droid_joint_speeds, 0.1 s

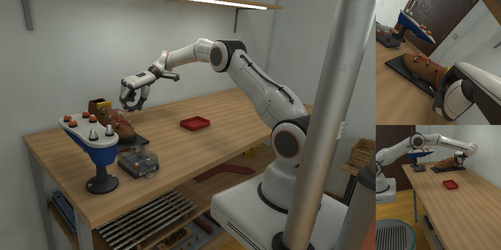R joints 2 55 51 24 101 -143, 757 177 70, 6 32 -95, -12 94 31, 0, tips 24 56 155, 27 73 157, 9 63 93, -14 60 83, -31 58 75. Torso joints 390. Base. Camera -253 597 445, 75 -55 -37, -58 -82 4

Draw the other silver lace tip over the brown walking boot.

[0.01, -0.03, -0.13, -0.54, 0.00, -0.06, 1.00, 0.000, 0.000, 0.000, 0.000, 0.000, 0.000, 0.000, 0.000, 0.000, 0.000, 0.000, 0.000, 0.000, 0.000, 0.000, 0.000, 0.000, 0.000, 0.00]
